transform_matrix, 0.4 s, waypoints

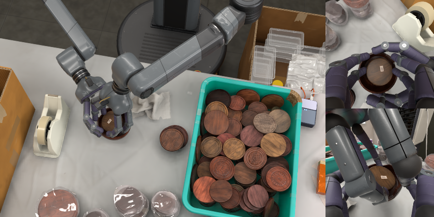R 770 -85 119, 65 73 -21, 74 -67 -1, 94, tips 22 -57 176, 22 57 176, -22 64 175, -22 -64 175. L 785 -101 130, 32 -25 -91, -62 -79 0, 54, tips 22 38 175, 22 -35 175, -22 -44 176, -22 45 176. Camera 1348 177 1550, -42 -7 -91, -19 98 1
right matrix: 0.143 0.742 0.655 0.770 0.150 -0.670 0.727 -0.085 0.978 -0.006 -0.208 0.119; gripper: 0.094; thumb: 0.022 -0.057 0.176; index: 0.022 0.057 0.176; middle: -0.022 0.064 0.175; ring: -0.022 -0.064 0.175
left matrix: 0.720 -0.615 0.321 0.785 -0.562 -0.789 -0.250 -0.101 0.407 -0.001 -0.914 0.130; gripper: 0.054; thumb: 0.022 0.038 0.175; index: 0.022 -0.035 0.175; middle: -0.022 -0.044 0.176; ring: -0.022 0.045 0.176

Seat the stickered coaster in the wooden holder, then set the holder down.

right matrix: 0.143 0.742 0.655 0.770 0.151 -0.670 0.727 -0.085 0.978 -0.005 -0.208 0.119; gripper: 0.095; index: 0.022 0.057 0.175; middle: -0.022 0.013 0.168; ring: -0.022 -0.013 0.168
left matrix: 0.720 -0.615 0.321 0.784 -0.562 -0.789 -0.250 -0.101 0.407 -0.001 -0.914 0.130; gripper: 0.059; thumb: 0.022 0.042 0.176; index: 0.022 -0.040 0.175; middle: -0.022 -0.041 0.175; ring: -0.022 0.041 0.175
